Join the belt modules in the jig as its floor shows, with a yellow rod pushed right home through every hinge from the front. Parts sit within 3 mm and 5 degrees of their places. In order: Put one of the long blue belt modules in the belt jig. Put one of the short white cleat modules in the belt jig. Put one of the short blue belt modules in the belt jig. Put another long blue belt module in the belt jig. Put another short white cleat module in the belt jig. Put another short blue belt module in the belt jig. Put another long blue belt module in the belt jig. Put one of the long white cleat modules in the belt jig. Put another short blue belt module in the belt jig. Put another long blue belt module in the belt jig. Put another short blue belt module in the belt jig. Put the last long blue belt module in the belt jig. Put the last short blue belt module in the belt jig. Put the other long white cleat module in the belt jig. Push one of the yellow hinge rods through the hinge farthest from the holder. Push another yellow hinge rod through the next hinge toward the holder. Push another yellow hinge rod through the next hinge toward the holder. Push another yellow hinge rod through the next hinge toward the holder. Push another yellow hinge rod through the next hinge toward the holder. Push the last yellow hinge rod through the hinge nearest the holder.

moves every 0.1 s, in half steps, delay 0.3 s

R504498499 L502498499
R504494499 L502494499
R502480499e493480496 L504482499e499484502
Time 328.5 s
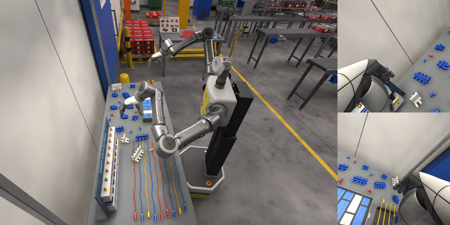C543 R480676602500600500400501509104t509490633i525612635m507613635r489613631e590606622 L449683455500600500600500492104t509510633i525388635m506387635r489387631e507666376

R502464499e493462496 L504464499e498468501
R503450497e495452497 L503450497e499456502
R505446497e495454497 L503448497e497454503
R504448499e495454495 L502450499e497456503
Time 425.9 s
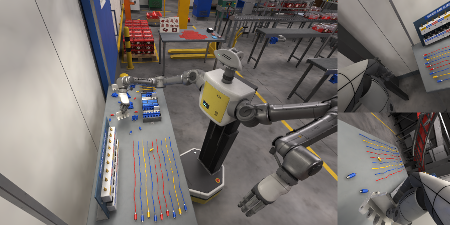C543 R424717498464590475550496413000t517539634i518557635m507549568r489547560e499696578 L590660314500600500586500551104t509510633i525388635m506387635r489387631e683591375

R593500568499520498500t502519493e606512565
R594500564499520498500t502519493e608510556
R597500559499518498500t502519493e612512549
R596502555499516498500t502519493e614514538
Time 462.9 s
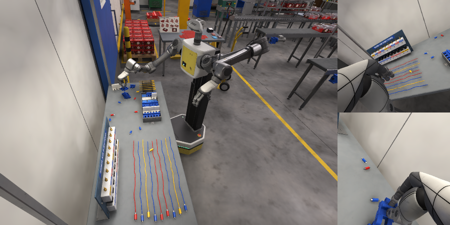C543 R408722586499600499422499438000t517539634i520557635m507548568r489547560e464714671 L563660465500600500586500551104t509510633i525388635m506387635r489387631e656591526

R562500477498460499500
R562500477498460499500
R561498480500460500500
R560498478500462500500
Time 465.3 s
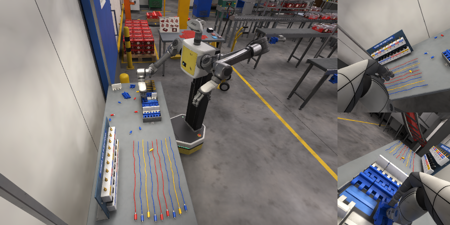C543 R456736566501600499517499401000t517539634i520557635m507548568r489547560e468718670 L563660465500600500586500551104t509510633i525388635m506387635r489387631e656590526

R501496502496524501500t508519493
R499498502498514501500t508519493
R501498502t508519493
Rt508519493
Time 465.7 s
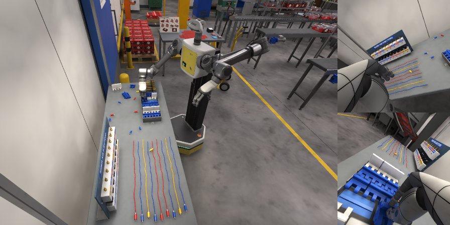C543 R456736566500600496499496400000t517539634i520557635m507548568r489547560e472722671 L563660465500600500586500551104t509510633i525388635m506387635r489387631e656591526

Rt509519493
R501500504t509519493
R499502504t509519493
R499506502500502500500t509519493
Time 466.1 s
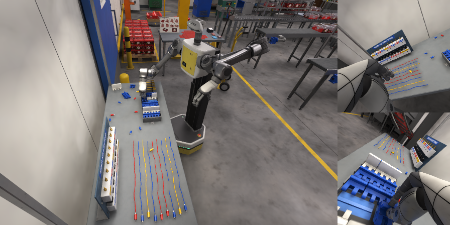C543 R456736566500600496497496400000t517539634i520557635m507548568r489547560e473722670 L563660465500600500586500551104t509510633i525388635m506387635r489387631e656591526

R499510502t509519493
R501512502t509519493
R501514504t509519493
R503516503t510519493
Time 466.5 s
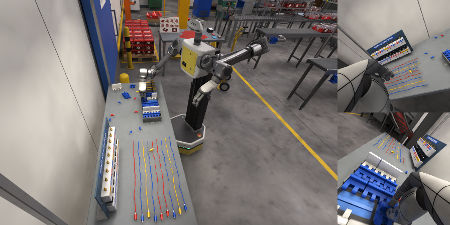C543 R455738566500600496497496400000t517539634i520557635m507548568r489547560e473723671 L563660465500600500586500551104t509510633i525388635m506387635r489387631e656591526

R501516504t510519493
R501512502t510519493
R501506502t510519493
Rt510519493
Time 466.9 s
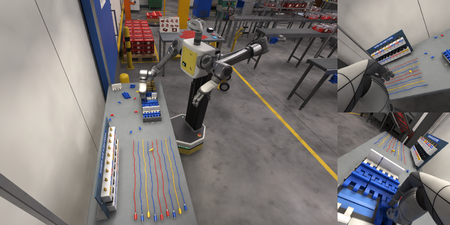C543 R456741566500600496497496400000t517539634i520557635m507548568r489547560e475724672 L563660465500600500586500551104t509510633i525388635m506387635r489387631e656591526

Rt510519493
Rt510519493
Rt508515495i501485494
Rt503505499i500495499
Rt500499500i500501500
hold
R501500502
Rt500499500i500500499
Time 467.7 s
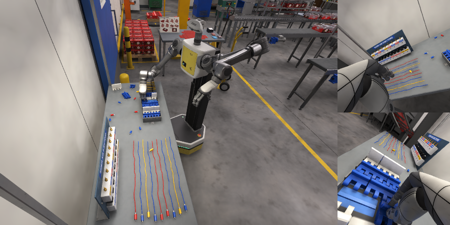C543 R456742566500600496497496400000t516538634i520558636m507548568r489547560e475724672 L563660465500600500586500551104t509510633i525388635m506387635r489387631e656591526

R501496504t500497500i500503500
R501484504t499492500i499510500m500499503r500499503
R499470502t498489500i497514500m500500506r500497506
R493466506500504500500m500500506r500497507
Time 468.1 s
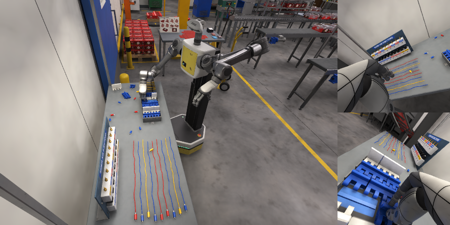C543 R456742566500600496497496400002t516536634i520560635m507548568r489547560e475724672 L563660465500600500586500551104t509510633i525388635m506387635r489387631e656591526

R487470512500508500500t499497500r500498507
R469480525500518500500t500501500m500500502
R452488536502526499500m500500502r500500503
R443494542502532499500m500500502
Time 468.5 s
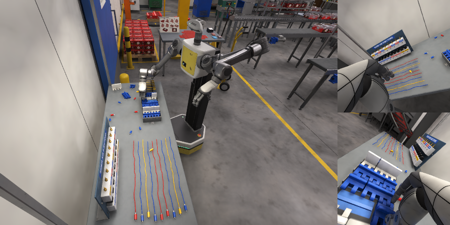C543 R454736567500600496494496400018t515526634i517573635m507548575r489543568e473722671 L563660465500600500586500551104t509510633i525388635m506387635r489387631e656591526

R439498543502534501500m500500502r500500501
R437500544502536501500i499500500m500500502
R437498544500536500500m500500502
R437498544500536500500m500500502
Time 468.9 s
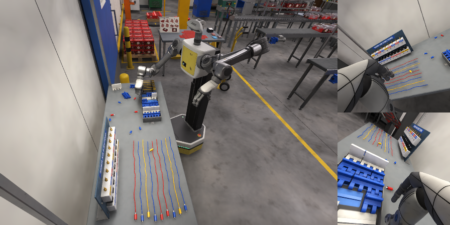C543 R442735575499600498472498404017t515528634i517574635m507548577r489543571e473722675 L563660465500600500586500551104t509510633i525388635m506387635r489387631e656591526

R437498544502536499500
R437498544502536499500m500500502
R437498544501534502500
R439500543502534501500
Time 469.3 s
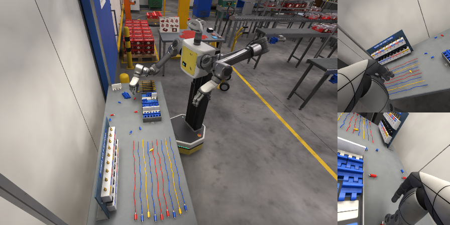C543 R429735584500600499447499415017t515528634i516574635m507547579r489543571e473723678 L563660465500600500586500551104t509510633i525388635m506387635r489387631e656591526

R439498543502536499500
R439504543500536500500
R442512540501532502500
R453528533502526501500
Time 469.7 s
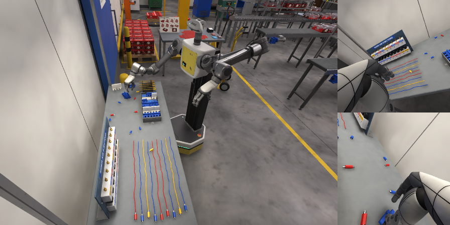C543 R415735593500600500427500432017t515528634i516574635m507547580r489543571e473722679 L563660465500600500586500551104t509510633i525388635m506387635r489387631e656591526

R466542526500520500500
R483548515500512500500
R494544508
R499526504
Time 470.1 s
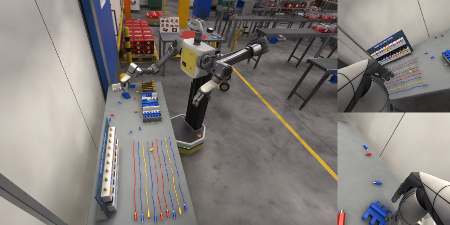C543 R405740600501600500415501448017t515528634i516574635m507547580r489543571e473723680 L563660465500600500586500551104t509510633i525388635m506387635r489387631e656591526

hold
hold
hold
R502472501
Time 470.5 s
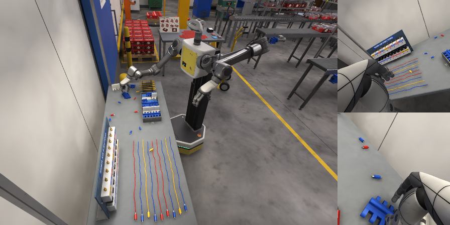C543 R404746600500600500414501449017t515528634i516574635m507547580r489543571e475724680 L563660465500600500586500551104t509510633i525388635m506387635r489387631e656591526

R504444501
R511422495500496500500
R522418488500490500500
R534432479501484502500
R544458470500480500500
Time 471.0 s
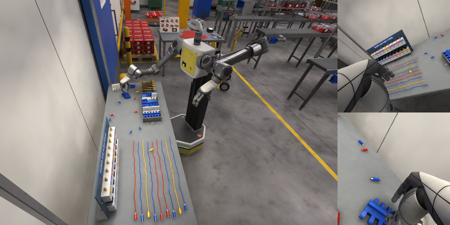C543 R404739600500600500414500449017t515528634i516574635m507547580r489543571e473722679 L563660465500600500586500551104t509510633i525388635m506387635r489387631e656591526

R559478459500472500500
R572492452500466500500
R577498448500464500500
R579500446498464501500
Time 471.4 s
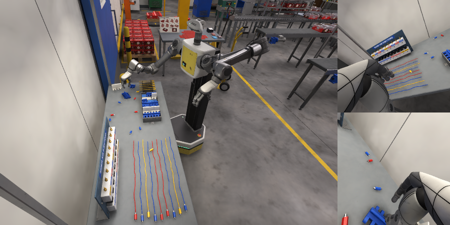C543 R412727594499600500421499439017t515528634i516574635m507547580r489543571e470720676 L563660465500600500586500551104t509510633i525388635m506387635r489387631e656591526

R581500445498464501500
R581500445498464501500
R579498446498464501500
R579498446500464500500
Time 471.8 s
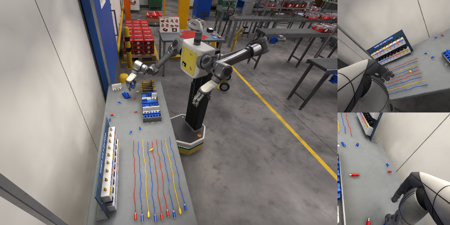C543 R428727582498600500440499420017t515528634i516574635m507547580r489543571e472722672 L563660465500600500586500551104t509510633i525388635m506387635r489387631e656591526

R579498446500462500500
R581500445498462499500
R581500445498464499500
R579498446498464501500
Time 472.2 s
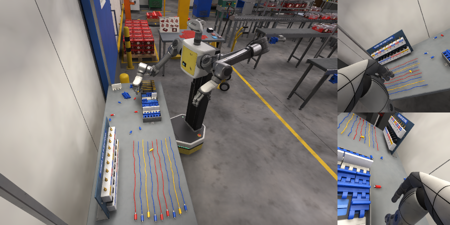C543 R445727570497600500464498407017t515528634i516574635m507547580r489543571e472722666 L563660465500600500586500551104t509510633i525388635m506387635r489387631e656591526

R579498446498464501500
R577500446498464501500
R573508449498466499500
R563516456498470499500
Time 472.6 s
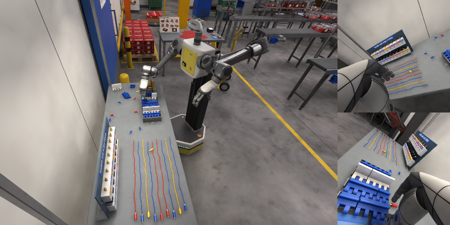C543 R462727558496600498490498400017t515528634i516574635m507547580r489543571e473721658 L563660465500600500586500551104t509510633i525388635m506387635r489387631e656591526

R542526472498480499500
R522528488498490501500
R508518498
R503506503
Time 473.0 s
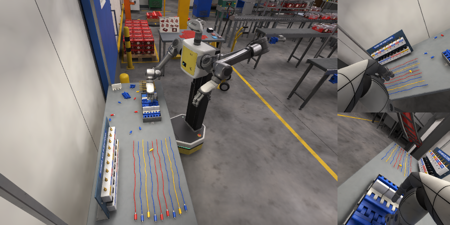C543 R477729547497600497514497401017t515528634i516574635m507547580r489543571e474720651 L563660465500600500586500551104t509510633i525388635m506387635r489387631e656590526

R501500504499500498500
hold
hold
R498518501502500499500t500501500i500498500e510506497
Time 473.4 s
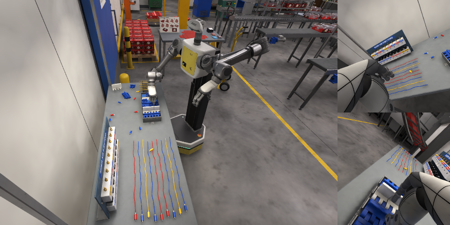C543 R479733546497600496517497401017t515528634i516574635m507547580r489543571e475721651 L563660465500600500586500551104t509510633i525388635m506387635r489387631e656590526

R498536501503500497500t500504500i500495500
R500542500503500497500
R499536498503500497500t500504500i500495500
R500520500t501503500i501495500
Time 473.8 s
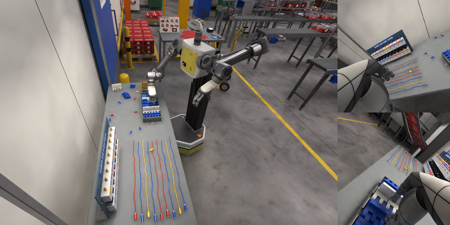C543 R478736545498600497517498401016t515528634i516573635m507547580r489543571e477722651 L563660465500600500586500551104t509510633i525388635m506387635r489387631e656590526

Rt501503500i501495500
Rt501503500i501495500
Rt500503500i500495500
Rt501503500
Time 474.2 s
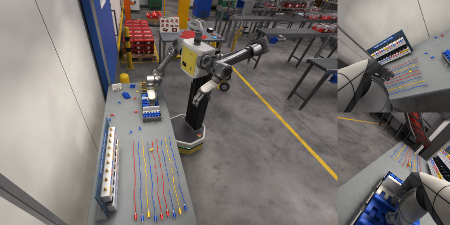C543 R478742545500600499517499401008t516533634i517567636m507547581r489543571e478723651 L563660465500600500586500551104t509510633i525388635m506387635r489387631e656590526

Rt501503501i500501500
Rt501503500
Rt501504500
R501500502t501504498i501494498m500500499
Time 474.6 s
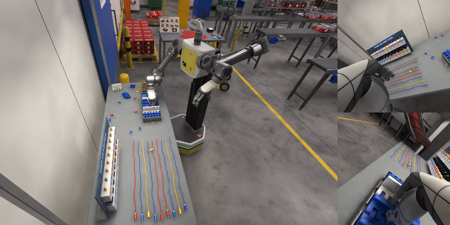C543 R478742545500600499517499401002t516537634i517563636m507547581r489543571e478723651 L563660465500600500586500551104t509510633i525388635m506387635r489387631e656590526

Rt500506498i501490498m500500497r500500498
Rt500506498i501492498m500500496r500500497
Rt500506498i501493498r500500497
R501496504t500509497i501492497m500500497r500500497
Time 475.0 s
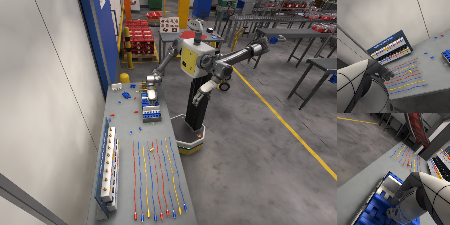C543 R478742545500600499517499401000t517540634i518561635m507548579r489543571e478723651 L563660465500600500586500551104t509510633i525388635m506387635r489387631e656590526

R501484504t500510497i501492497m500500497r500501497
R501472504t501511497i502490497m500500497
R505470503t501512496i502489496m500500497r500501498
R507476502498504501500t501513496i502488496m500500497r500501498
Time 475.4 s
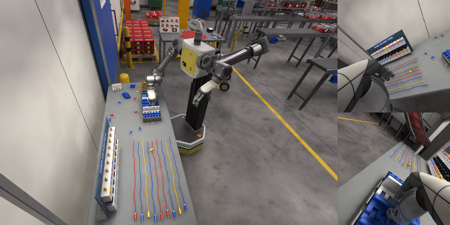C543 R478741545500600499517499401000t517540634i518560635m507548575r489544566e477723651 L563660465500600500586500551104t509510633i525388635m506387635r489387631e656590526

R507486502t501514495i502486494r500501498
Rt501515495i502485494m500500498r500501498
Rt501516494i503484493m500500498
R499498502t501517493i503483493r500500498
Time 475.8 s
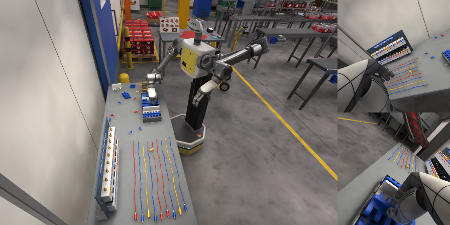C543 R479737545500600498515498401000t517541634i517560635m507548572r489545564e477722650 L563660465500600500586500551104t509510633i525388635m506387635r489387631e656590526

Rt501519493i503482493m500500498r500500498
Rt501519493r500501498
R499498502t501518493m500501498
R494498502499498498500t501518493
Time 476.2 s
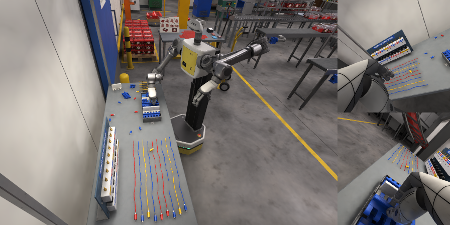C543 R479737545500600498515498401000t517541634i518559635m507548570r489546561e477722650 L563660465500600500586500551104t509510633i525388635m506387635r489387631e656590526

R492500502t501519493
R496502501t501519493i503482492
R501504502t501518493
R503506503t501518493
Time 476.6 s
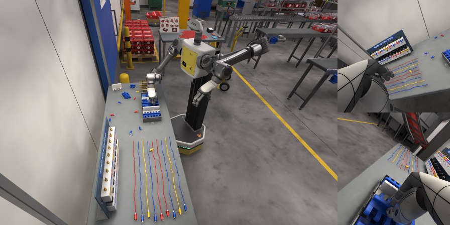C543 R478737545501600498516498401000t517541634i517559635m507549568r489547560e476721650 L563660465500600500586500551104t509510633i525388635m506387635r489387631e656590526

R501510504t501519493
R501514504t501519493
R501516502t501519493
R501514502t501519493
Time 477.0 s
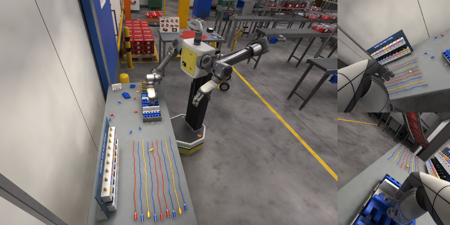C543 R478739545501600498516498401000t517541634i517559635m507549568r489547560e477722651 L563660465500600500586500551104t509510633i525388635m506387635r489387631e656590526

R501510502498500499500t501519493
R501504504t501519493
Rt501519493
Rt501519493
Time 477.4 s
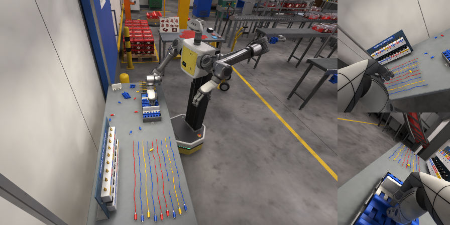C543 R478742545501600498516498401000t517540634i517559635m507549568r489547560e478723652 L563660465500600500586500551104t509510633i525388635m506387635r489387631e656590526

Rt501519493
Rt501510497i502491497
Rt500501500i500499500
R501496502t500499500i500501500
hold
Rt500500499i500501499
Rt500499500
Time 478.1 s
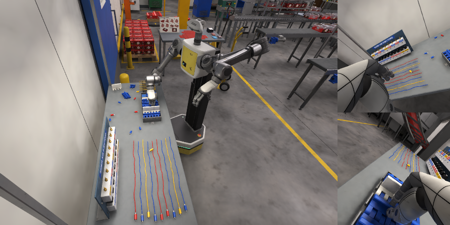C543 R478742545501600497516497401000t517539634i517560636m507549568r489547560e478723652 L563660465500600500586500551104t509510633i525388635m506387635r489387631e656590526

R503490503t499496500i499505500m500500501r500500501
R503474503t499491500i499510500m500501504r500498505
R497456505500502500500t498490500i499511500m500498507r500497507
R492442508500504500500t499494500m499498508r500497507
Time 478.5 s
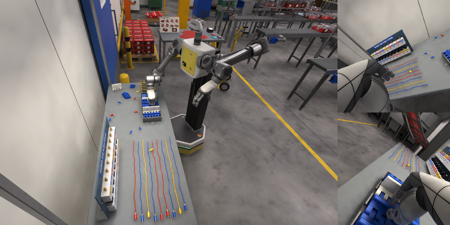C543 R478742545501600497516497401002t516538634i517561635m507549568r489547560e478723652 L563660465500600500586500551104t509510633i525388635m506387635r489387631e656590526

R480440518500510500500r500499505
R465450530502516499500r500500504
R445468544502524499500m500500502
R430484554501532502500m500500502e495506535
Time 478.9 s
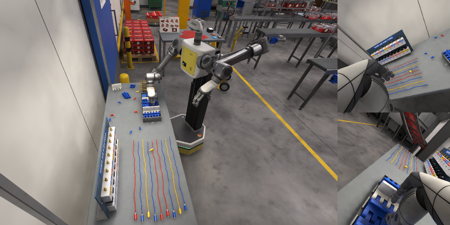C543 R477732546501600497514497401016t515528634i516573635m507547576r489543568e474720650 L563660465500600500586500551104t509510633i525388635m506387635r489387631e656590526

R420496563501538502500m500500502
R420498565502540499500m500500502
R418500565502540499500
R418500563502538501500
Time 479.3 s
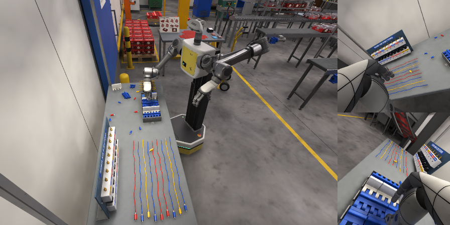C543 R464726555500600498494498400016t515528634i516574635m507547578r489544571e473721658 L563660465500600500586500550104t509510633i525388635m506387635r489387631e656590526

R418500563502538501500
R418498565501538502500
R418498565501538502500
R416498566502540501500
